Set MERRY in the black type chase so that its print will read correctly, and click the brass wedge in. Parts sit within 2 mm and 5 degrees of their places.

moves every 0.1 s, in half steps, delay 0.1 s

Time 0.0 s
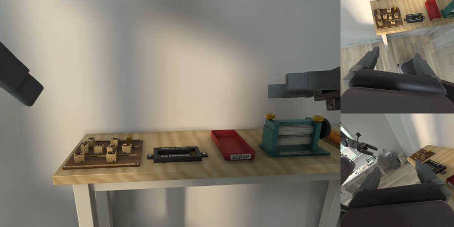C517 R550518355401506514515532593094e605447341 L449514319518575563596502471094e448402279

hold
B502496497
B506485489
R502500501 B512470479
L510498507 B516457471
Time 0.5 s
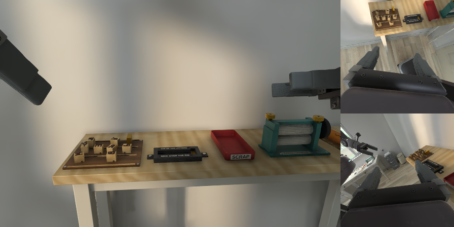C517 R556518357402507517519532593094e612447343 L454514325521575563595501468094e454402286

B519449466
B520446464
B519451466
B515459471
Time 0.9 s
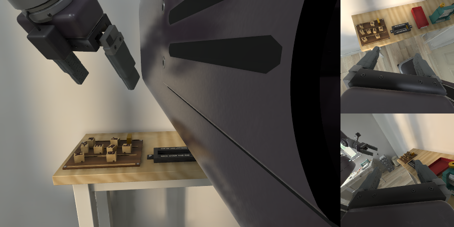C517 R586519371404506527528533590094e637447349 L481514349526576560591502458094e474402309

B511471479
B505486490
hold
hold
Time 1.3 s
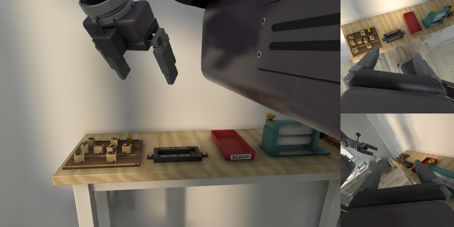C517 R596519373405506531531533589094e646447350 L490514355528576559589502455094e481402316

hold
hold
hold
hold
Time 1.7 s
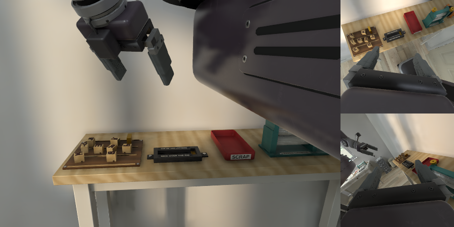C517 R595518373405506531531532589094e646447350 L489514355529575559589502455094e482402316

hold
hold
L484508517494500503460
L470518536486498506460
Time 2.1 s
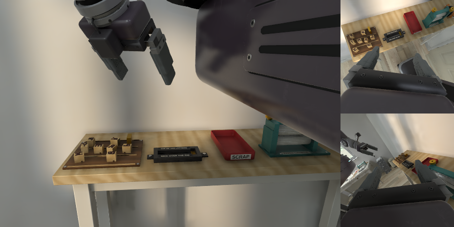C517 R595518373405506531531532589094e646447350 L488515356528577558589502455092e482402318

L457526556477492508460
L443530569474482511472
L441528573476474512500
L443524565479470509500
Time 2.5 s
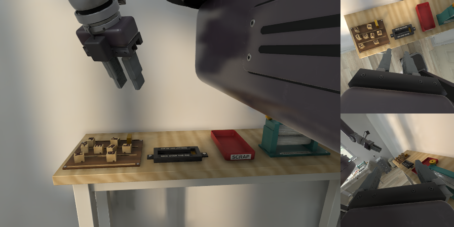C517 R595518373405506531531533589094e646447350 L477521370517587546594500465033e482404330

L447522558484466509500
L449520554485464510500
L453518550488464510500
L455518546491464509500
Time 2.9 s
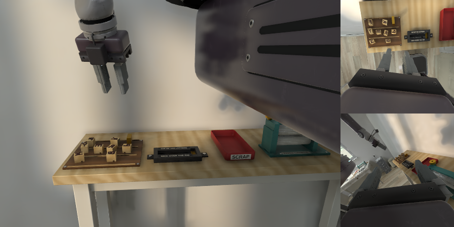C517 R595518373405506531531532589094e646447350 L466526382501593537599503488033e482408340

L458516541494462508500
L460514538494462508500
L462514534495462509500
L464514530495462509500
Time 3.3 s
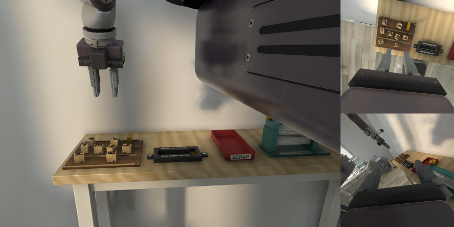C517 R595518373405507531531533589094e646447350 L457531390487594531598508516033e482413348

L464512529498462508500
L467514528498462508500
L469514524498462508500
L470514523500462509500
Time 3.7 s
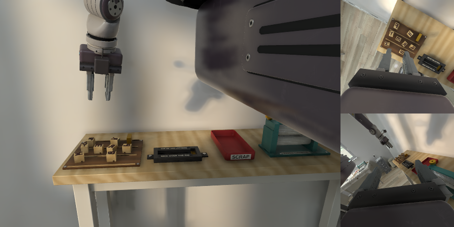C517 R595518373405506531531533589094e646447350 L451534396474594523590514542033e483419354

L471514521503462508500
L473514517503462508500
L474516516503462508500
L476520515502462510500
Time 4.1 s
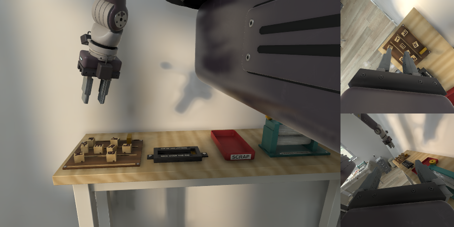C517 R595518373405506531531533589094e646447350 L445538400464592515574518565033e484427358

L477520513503464511500
L480520512504464509500
L482522509506464510500
L482524509506464510500
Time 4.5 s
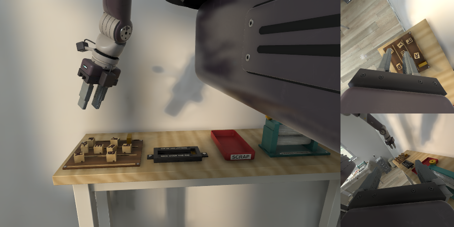C517 R595518373405506531531533589094e646447350 L440543403455589506552521583033e485435363

L483524507506464510500
L484524505506464510500
L484526505507464513500
L486528504509464514500
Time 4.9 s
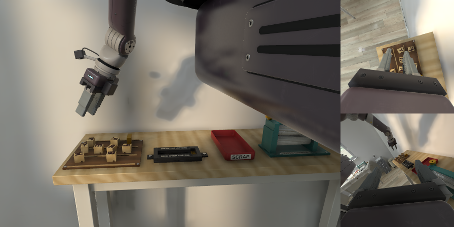C517 R595518373405507531531533589094e646447350 L436549405447585496526520594033e486446367

L487530502510466512500
L487530502510466512500
L487530502511466513500
L490532502511466513500
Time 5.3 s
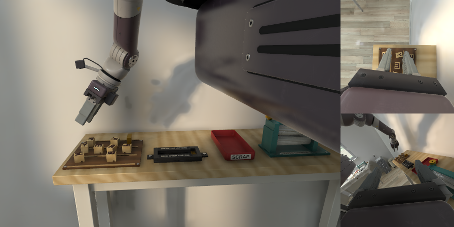C517 R595518373405507531531533589094e646447350 L434555406442580487499515599033e486458370

L490532502513468514500
L491530500513470514500
L494524499511476510500
L496516498508484506500
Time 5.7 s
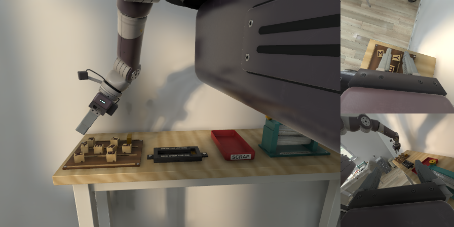C517 R595518373405507531531533589094e646447350 L432562406438576480476506597033e487470372

L498508499504492505500
hold
hold
hold
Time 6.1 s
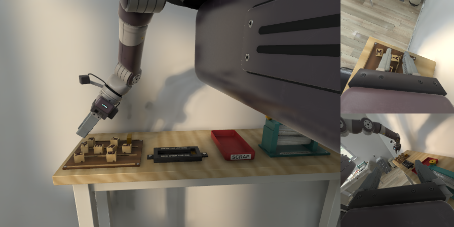C517 R595518373405506531531533589094e646447350 L432563406438575480473503596033e487472372

hold
L499498497
L499496497
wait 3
L497512496502500501503
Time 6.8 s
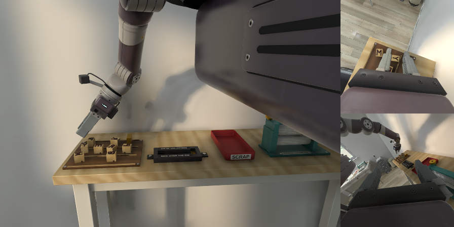C517 R595518373405506531531533589094e646447350 L431563406438575480473503596033e487472372

L496526495
L496536495
L497538496
L500532496503502499500
